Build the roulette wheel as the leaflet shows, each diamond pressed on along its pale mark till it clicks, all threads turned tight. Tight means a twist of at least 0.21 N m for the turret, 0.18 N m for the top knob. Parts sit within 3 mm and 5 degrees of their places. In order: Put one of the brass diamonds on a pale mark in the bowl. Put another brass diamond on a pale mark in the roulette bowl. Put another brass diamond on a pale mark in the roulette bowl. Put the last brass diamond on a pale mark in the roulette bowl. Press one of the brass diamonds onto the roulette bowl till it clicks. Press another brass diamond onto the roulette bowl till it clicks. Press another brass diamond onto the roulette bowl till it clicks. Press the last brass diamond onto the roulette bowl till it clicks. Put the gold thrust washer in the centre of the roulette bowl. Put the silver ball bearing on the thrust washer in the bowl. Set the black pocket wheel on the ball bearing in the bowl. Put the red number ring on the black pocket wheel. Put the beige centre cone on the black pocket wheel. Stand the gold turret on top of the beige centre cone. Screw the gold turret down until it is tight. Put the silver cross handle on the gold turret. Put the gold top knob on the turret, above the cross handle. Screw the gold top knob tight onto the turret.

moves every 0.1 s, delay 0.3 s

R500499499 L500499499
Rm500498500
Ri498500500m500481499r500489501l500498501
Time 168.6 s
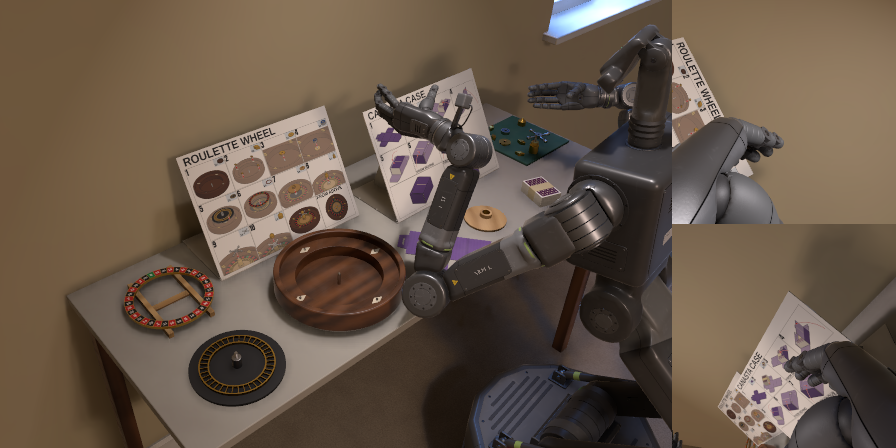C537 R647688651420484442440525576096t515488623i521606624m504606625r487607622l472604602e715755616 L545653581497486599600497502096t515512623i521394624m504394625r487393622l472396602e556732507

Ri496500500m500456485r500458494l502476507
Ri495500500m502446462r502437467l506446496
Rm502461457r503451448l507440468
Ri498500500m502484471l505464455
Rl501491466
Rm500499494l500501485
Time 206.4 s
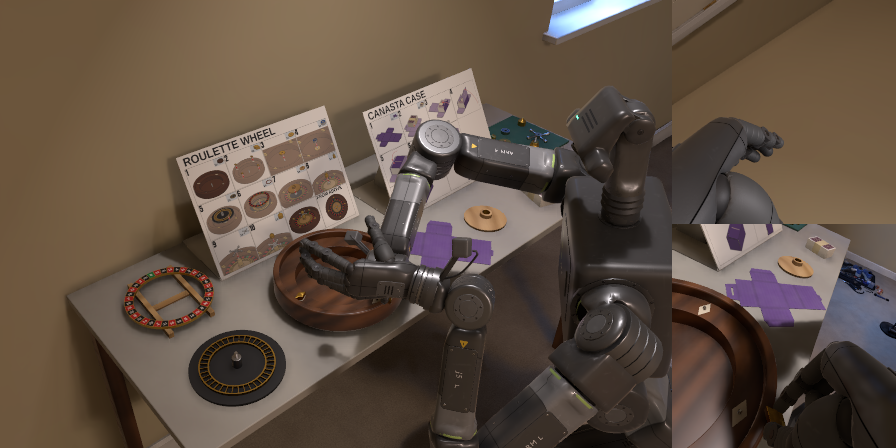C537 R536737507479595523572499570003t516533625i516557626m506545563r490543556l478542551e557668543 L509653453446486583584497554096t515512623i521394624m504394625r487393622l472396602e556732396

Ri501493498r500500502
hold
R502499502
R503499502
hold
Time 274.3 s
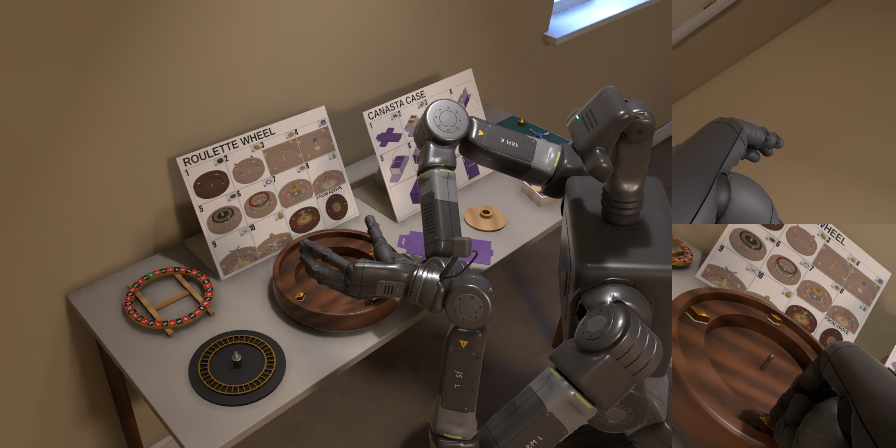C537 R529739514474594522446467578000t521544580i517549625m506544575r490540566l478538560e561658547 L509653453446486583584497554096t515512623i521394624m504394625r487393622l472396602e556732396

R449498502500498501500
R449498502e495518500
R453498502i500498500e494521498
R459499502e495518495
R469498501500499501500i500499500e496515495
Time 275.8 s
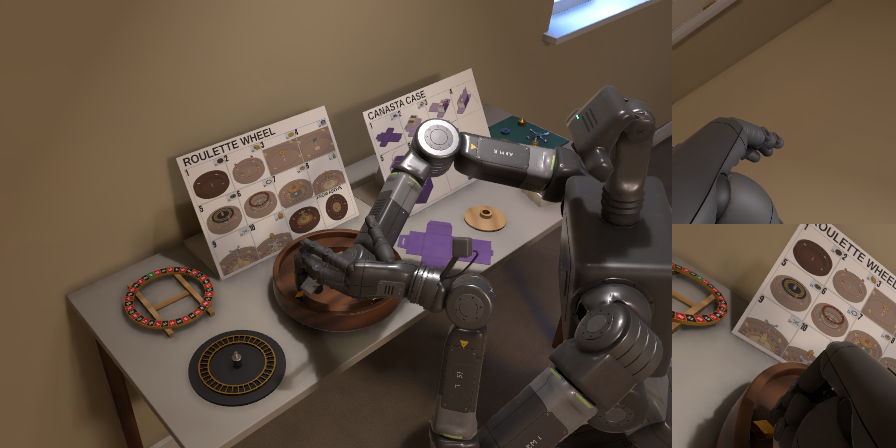C537 R489737515473594521444467576000t521544580i518546624m506544575r490540566l478538560e558668545 L509653453446486583584497554096t515512623i521394624m504394625r487393622l472396602e557732396

hold
Ri499502501
hold
hold
R501505501
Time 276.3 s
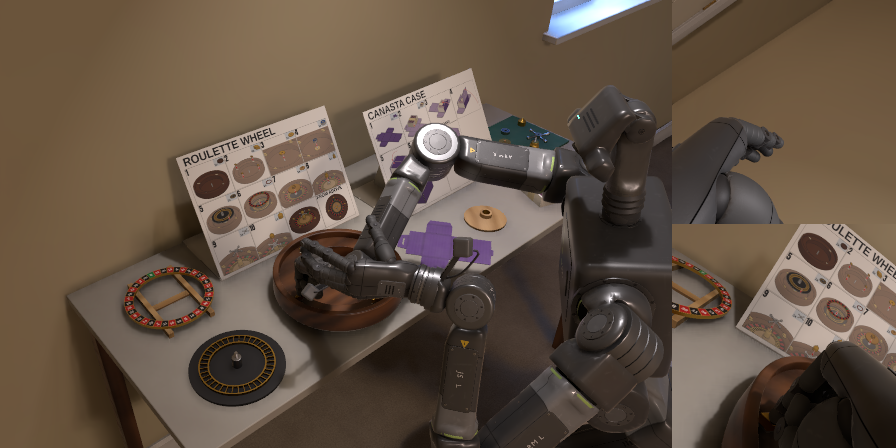C537 R489740515473594521444467576000t521544580i518547624m506544575r490540566l478538560e557671545 L509653453447486583584497554096t515512623i521394624m504394625r487393622l472396602e557732396

R501508502
R501510501i500499500
R501513501
R501515501i500501500
R501517501
Ri499502501
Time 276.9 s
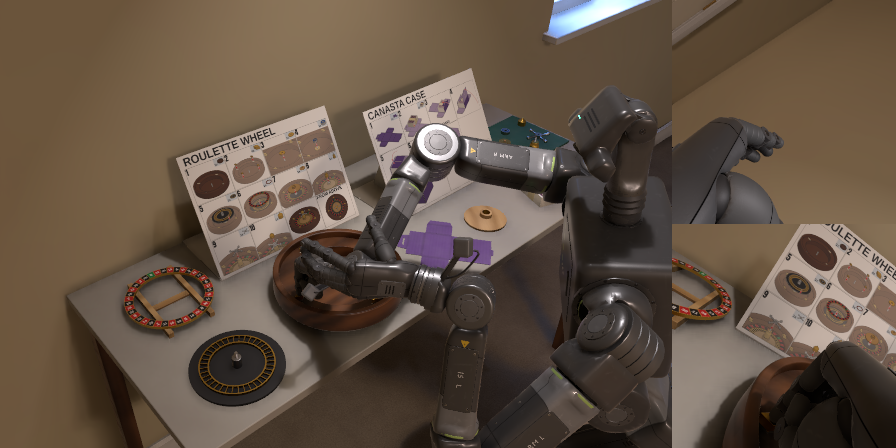C537 R489740515472594521444467576000t521544580i517548625m506544575r490540566l478538560e557671545 L509653453447486583584497554096t515512623i521394624m504394625r487393622l472396602e557732396

Ri500501500
R501512501
R501507502i500501500
R501504501
R501501501
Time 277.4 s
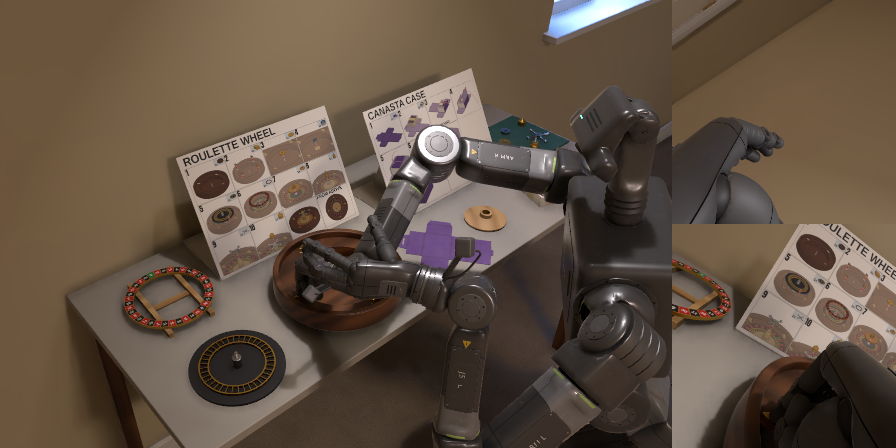C537 R489741514471593521445466576000t521544580i517547624m506544575r490540566l478538560e557672544 L510653453447486583584497554096t515512623i521394624m504394625r487393622l472396602e557732396

hold
hold
hold
R502494503
R502488508
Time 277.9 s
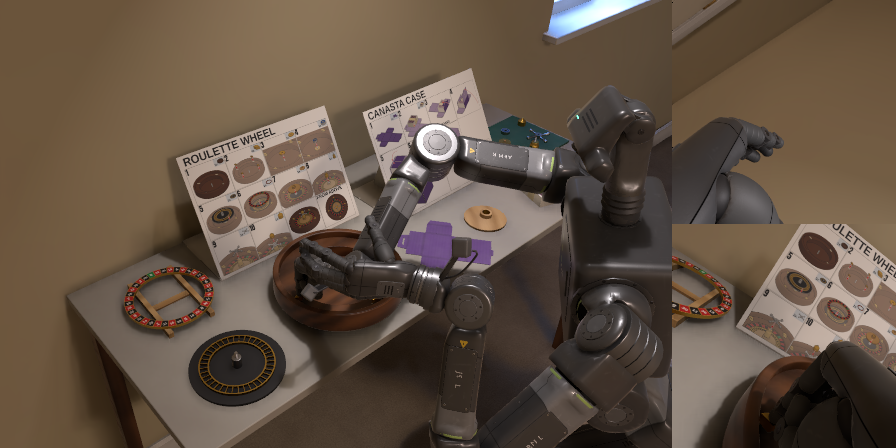C537 R489741515473594521444467576000t521544580i518546624m506544575r490540566l478538560e557671545 L509653453446486583584497554096t515512623i521394624m504394625r487393622l472396602e556732396

R502486522500499500500
R503491535i500501500
R503496547500498500500e511502544
R503498552500498500500i500501500e514505548
R503499554500498500500i500501500e517503547
R503497552500497501500
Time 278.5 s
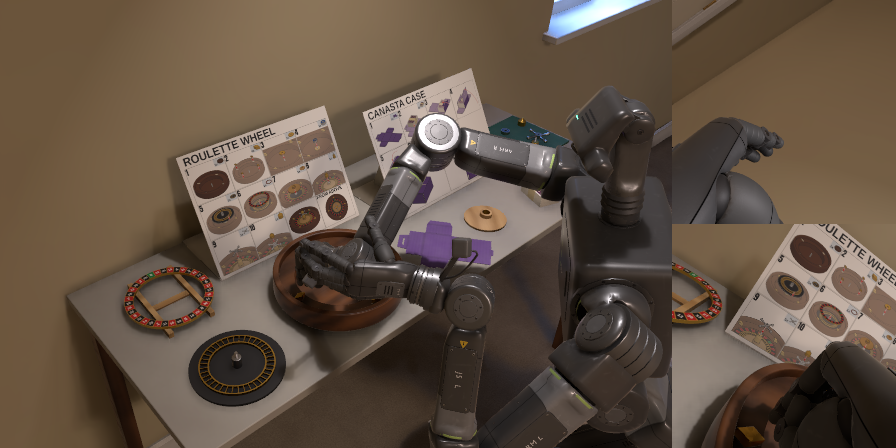C537 R489737522473594520443467575000t521544580i518546624m506544575r490540566l478538560e559667552 L509653453446486583584497554096t515512623i521394624m504394625r487393622l472396602e556732396

R503497548i500501500
R503498542500498500500
R502499532
R502499523500499500500i500501500
R501499512
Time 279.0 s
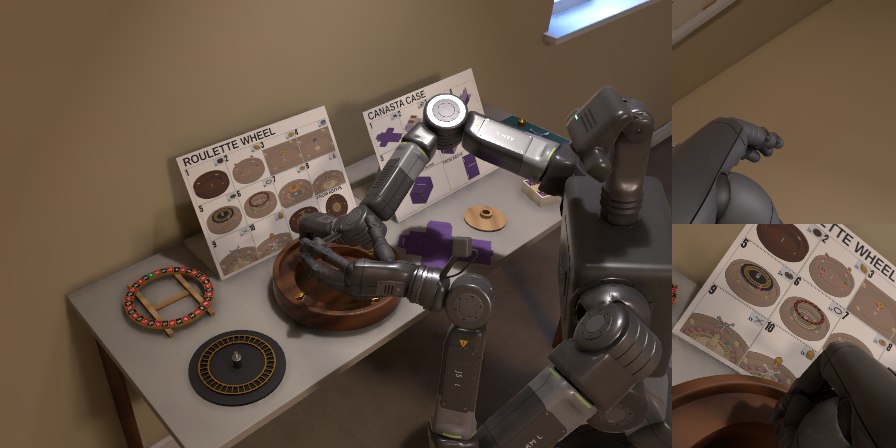C537 R490736546472594519440467573000t521543580i518545623m506544575r490540566l478538560e567667573 L509653453446486583584497554096t515512623i521394624m504394625r487393622l472396602e556732396

hold
R501499500
hold
hold
R500504500
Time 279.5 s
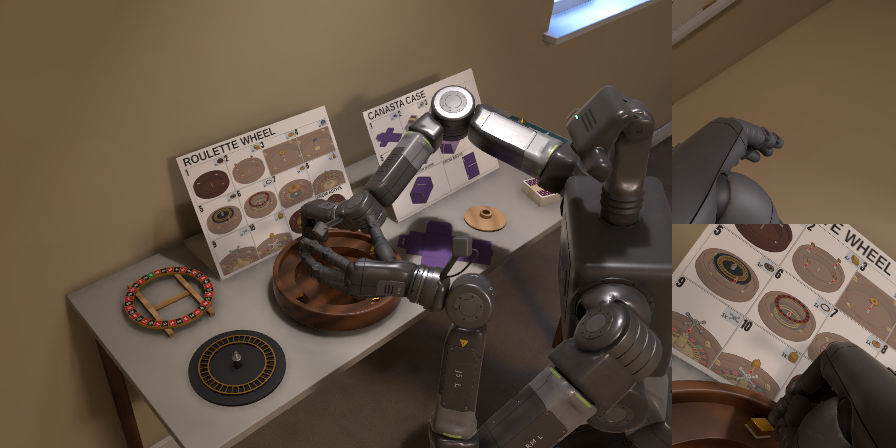C537 R490736556472594519439467572000t521543580i518545623m506544575r490540566l478538560e571667580 L509653453446486583584497554096t515512623i521394624m504394625r487393622l472396602e556732396

R500510499501500500500
R500512499
R500510500
hold
R502502500
hold
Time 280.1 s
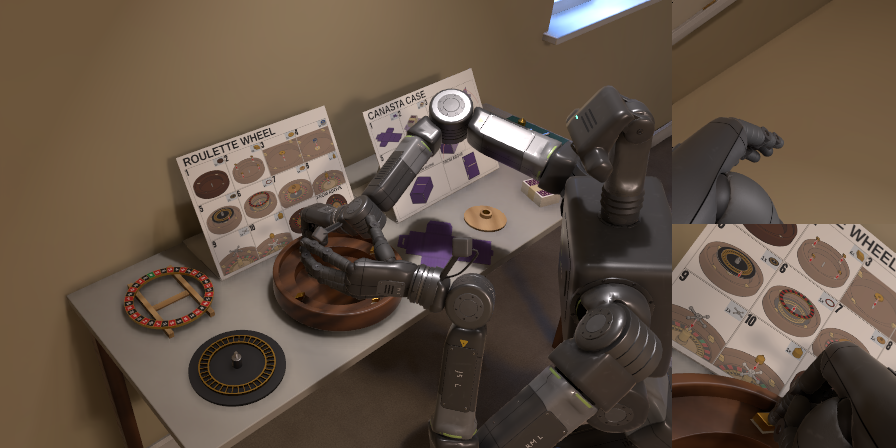C537 R490739556472594519439467572000t521543580i518545623m506544575r490540566l478538560e570668579 L509653453446486583584497554096t515512623i521394624m504394625r487393622l472396602e556732396

Ri499501501
Ri499502501
R501503501i499504501
R501506501i499504501
R501509501
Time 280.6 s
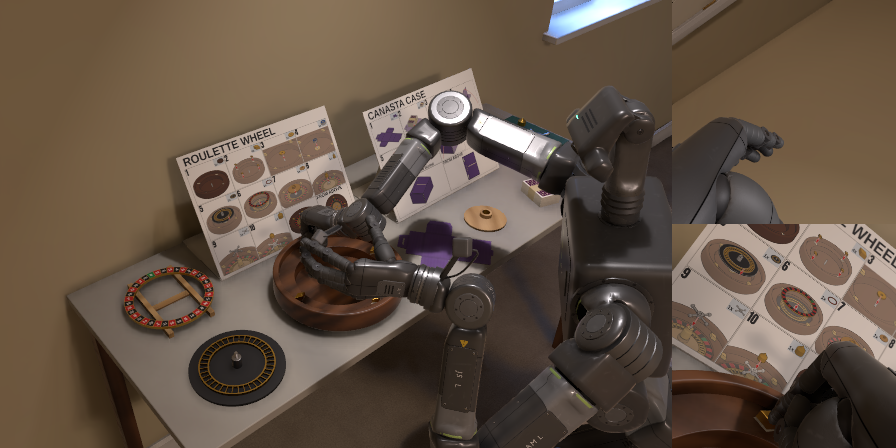C537 R490740556471594520439466572000t521544580i518545624m506544575r490540566l478538560e570669579 L509653453446486583584497554096t515512623i521394624m504394625r487393622l472396602e556732396

R502511501i499503501
R501514501i499504501
R501516502
R501517502
R501517502i499504502
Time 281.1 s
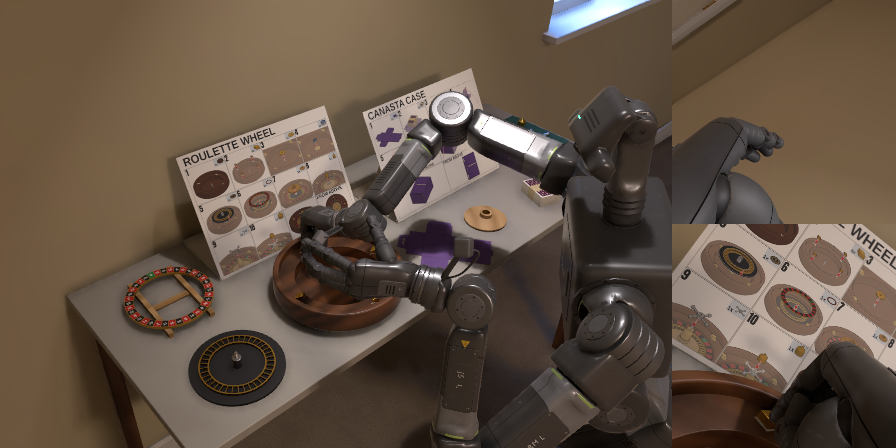C537 R490740556470593520440465572000t521544580i517547624m506544575r490540566l478538560e570670578 L510653453447486583584497554096t515512623i521394624m504394625r487393622l472396602e556732396

R501514502i499503502
R501510502
R500506503i499502501
R500503503
R500501503i499504501
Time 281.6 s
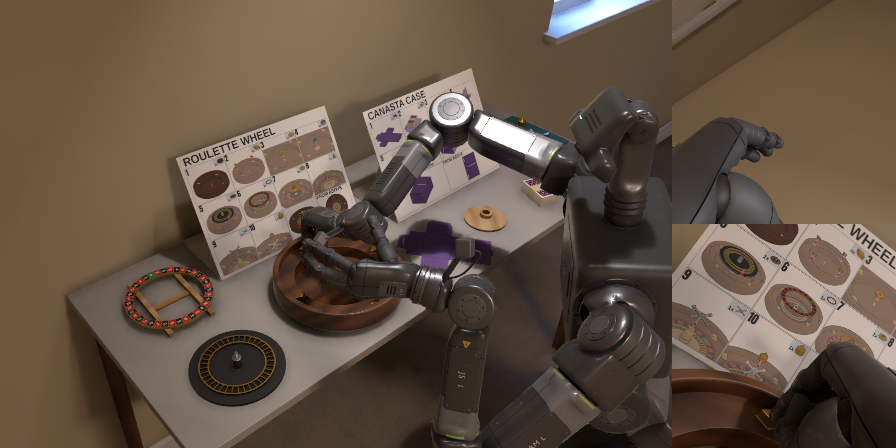C537 R490740555470593520440465572000t521544580i517548624m506544575r490540566l478538560e570670578 L510653453447486583584497554096t515512623i521394624m504394625r487393622l472396602e557732396

hold
hold
hold
R504491504i499506502
R508482508
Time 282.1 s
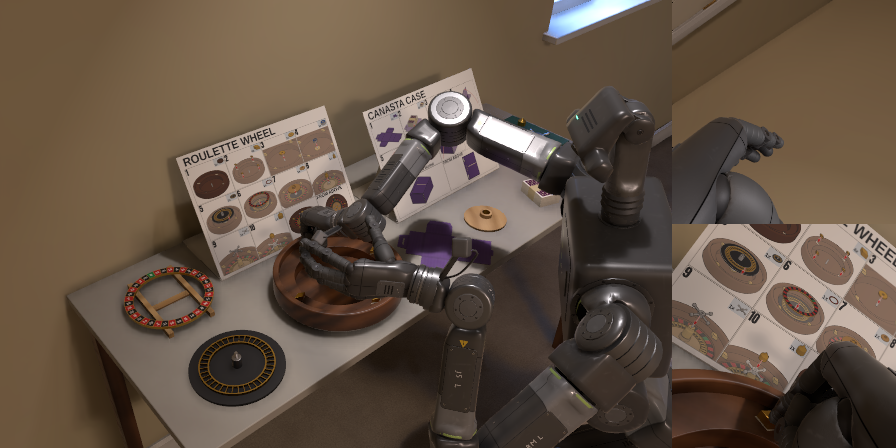C537 R490740556471594520439466572000t521544580i518546624m506544575r490540566l478538560e570669579 L509653453446486583584497554096t515512623i521394624m504394625r487393622l472396602e556732396

R516473515i499503501
R522473520i500498499
R522477520
R517484515
R509491508i500498500
Ri500497499
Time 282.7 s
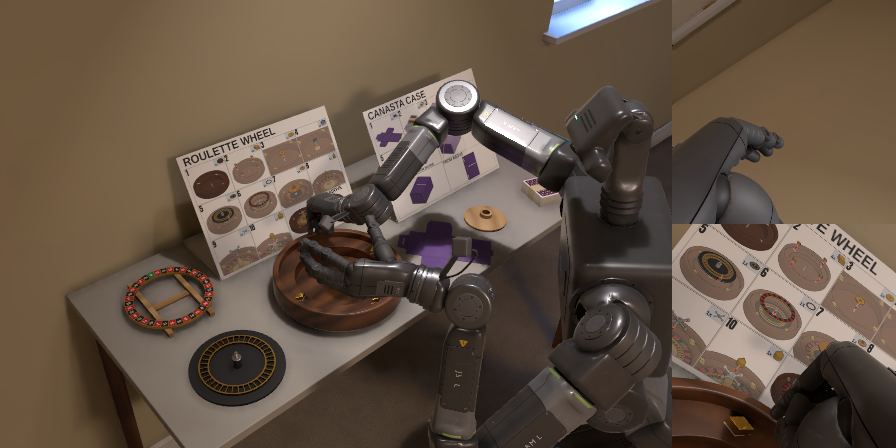C537 R495732561472594520439466572000t521544580i517550625m506544575r490540566l478538560e576664585 L509653453447486583584497554096t515512623i521394624m504394625r487393622l472396602e556732396

R501499500i500499500
hold
Ri500501501
hold
hold
